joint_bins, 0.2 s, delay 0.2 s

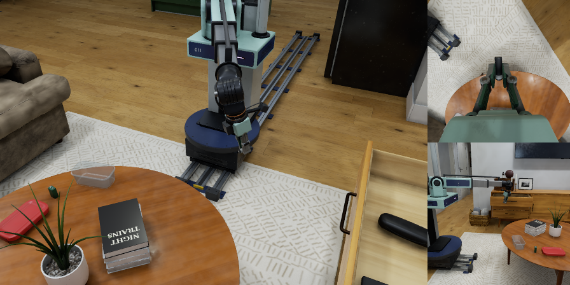R joints -26 87 146 137 14 -93 66, 672 367 651, -20 17 -96, 65 76 1, 13. Torso joints 416. Camera 1545 657 1333, -74 -34 -59, -42 91 1

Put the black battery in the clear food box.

142 125 125 126 128 130 125 0 128
